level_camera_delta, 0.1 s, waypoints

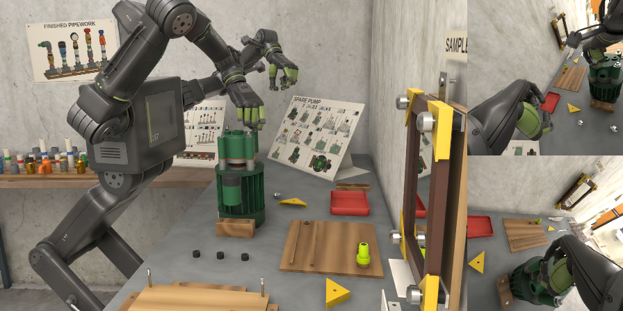R 42 230 1137, 0 100 0, 48 0 -88, 2, tips 18 35 105, 19 58 108, 7 45 62, -10 42 56, -22 41 51. L 144 150 1369, -9 97 -24, -57 15 81, 8, tips 18 -30 106, 18 -64 108, 6 -44 74, -10 -40 66, -22 -39 60. Base. Camera 487, -1 25 97, 100 5 0

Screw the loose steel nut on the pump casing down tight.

R500498502501535500498t500505498i501492495m500500500r501499500l501499501 L498500500500500500501t500500500i500500500m500500500r500500500l500500500 B500500500
